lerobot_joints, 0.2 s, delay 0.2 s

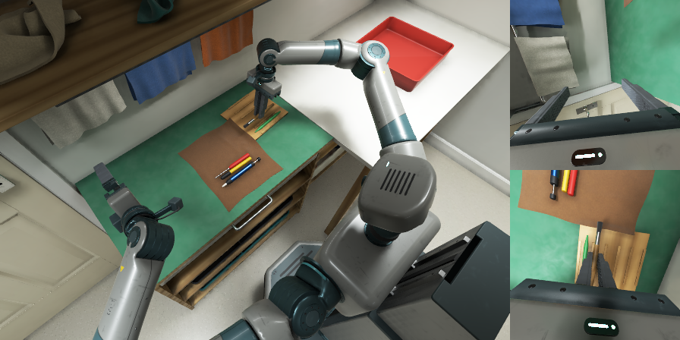R joints 110 35 -98 89 111 -87 -41, 649 -170 63, -1 14 -99, 100 7 0, 13. L joints 134 79 -100 134 65 -71 -30, 580 399 251, 91 0 -42, -42 0 -91, 128. Torso joints 456. Base. Camera 84 365 903, 39 -35 -85, -67 -74 0
{"right_j1.pos": 109.7, "right_j2.pos": 34.7, "right_j3.pos": -98.4, "right_j4.pos": 88.7, "right_j5.pos": 111.0, "right_j6.pos": -87.0, "right_j7.pos": -40.7, "right_grip.pos": 10, "left_j1.pos": 133.9, "left_j2.pos": 79.2, "left_j3.pos": -99.9, "left_j4.pos": 134.1, "left_j5.pos": 64.6, "left_j6.pos": -71.3, "left_j7.pos": -30.4, "left_grip.pos": 100, "t1.pos": 456.0, "forward.pos": 0.0, "left.pos": 0.0, "turn_left.pos": 0.0}

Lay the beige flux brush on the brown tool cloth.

{"right_j1.pos": 111.4, "right_j2.pos": 29.2, "right_j3.pos": -97.4, "right_j4.pos": 96.4, "right_j5.pos": 112.3, "right_j6.pos": -83.6, "right_j7.pos": -26.1, "right_grip.pos": 8, "left_j1.pos": 133.8, "left_j2.pos": 79.3, "left_j3.pos": -99.9, "left_j4.pos": 134.1, "left_j5.pos": 64.6, "left_j6.pos": -71.3, "left_j7.pos": -30.4, "left_grip.pos": 100, "t1.pos": 456.5, "forward.pos": 0.2, "left.pos": 0.1, "turn_left.pos": 0.0}
